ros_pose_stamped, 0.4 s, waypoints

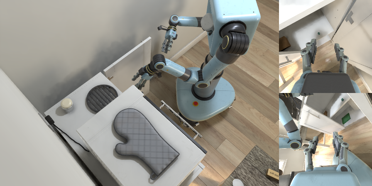R 340 -53 701, 23 93 -30, 45 -37 -81, 46. L 546 268 766, 60 15 -78, 22 -98 -2, 56. Camera 473 1041 2005, 3 -50 -87, -100 -3 -1
right_pose: {position: {x: 0.3400, y: -0.0528, z: 0.7012}, orientation: {x: -0.797, y: -0.127, z: -0.229, w: 0.545}}
right_gripper: {position: 0.0463}
left_pose: {position: {x: 0.5464, y: 0.2675, z: 0.7656}, orientation: {x: -0.939, y: -0.100, z: -0.326, w: 0.045}}
left_gripper: {position: 0.0564}

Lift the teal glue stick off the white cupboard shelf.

right_pose: {position: {x: 0.3397, y: -0.0531, z: 0.6033}, orientation: {x: -0.796, y: -0.127, z: -0.229, w: 0.545}}
left_pose: {position: {x: 0.5463, y: 0.2680, z: 0.6669}, orientation: {x: -0.939, y: -0.100, z: -0.326, w: 0.046}}
